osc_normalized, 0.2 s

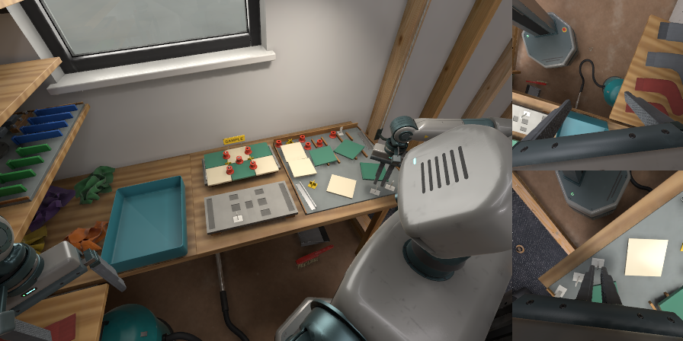R 280 -486 71, 0 0 -100, 95 31 0, 15. L 435 478 315, 0 0 -100, 0 100 0, 128. Base. Camera 88 289 817, 56 -43 -70, -65 -75 -6

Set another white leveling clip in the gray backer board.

[-0.007, 0.006, -0.111, 0.000, 0.000, 0.000, 0.76, 0.000, 0.000, 0.000, 0.000, 0.000, 0.000, -1.00, 0.000, 0.000, 0.000]
